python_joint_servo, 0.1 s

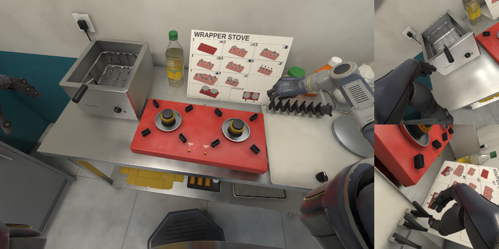R joints 69 68 -80 53 108 -68 -111, 550 -452 103, 39 -10 -91, 25 97 0, 18, tips 15 31 124, 24 63 125, 6 64 125, -10 40 67, -21 40 59. L joints 86 73 -57 108 80 -89 2, 422 380 312, 0 0 -100, -98 20 0, 96, tips 15 12 123, 21 -106 124, 4 -106 125, -13 -107 122, -28 -104 102. Torso joints 719. Base. Head -7 57. Camera 103 -9 666, 54 -6 -84, -12 -99 0
right.servo_j([1.207, 1.179, -1.397, 0.926, 1.882, -1.190, -1.940])
right.gripper.move(0.018)
right.move_thumb(0.015, 0.031, 0.124)
right.move_index(0.024, 0.063, 0.125)
right.move_middle(0.006, 0.064, 0.125)
right.move_ring(-0.010, 0.040, 0.067)
right.move_little(-0.021, 0.040, 0.059)
left.servo_j([1.503, 1.271, -0.988, 1.884, 1.397, -1.559, 0.035])
left.gripper.move(0.096)
left.move_thumb(0.015, 0.012, 0.123)
left.move_index(0.021, -0.106, 0.124)
left.move_middle(0.004, -0.106, 0.125)
left.move_ring(-0.013, -0.107, 0.122)
left.move_little(-0.028, -0.104, 0.102)
torso.move(0.719)
base.move(0.000, 0.000, 0.000)
head.move(-0.121, 0.999)

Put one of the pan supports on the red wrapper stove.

right.servo_j([1.205, 1.176, -1.396, 0.920, 1.880, -1.189, -1.943])
right.move_thumb(0.015, 0.030, 0.124)
right.move_middle(0.006, 0.063, 0.125)
right.move_ring(-0.011, 0.040, 0.066)
right.move_little(-0.021, 0.040, 0.058)
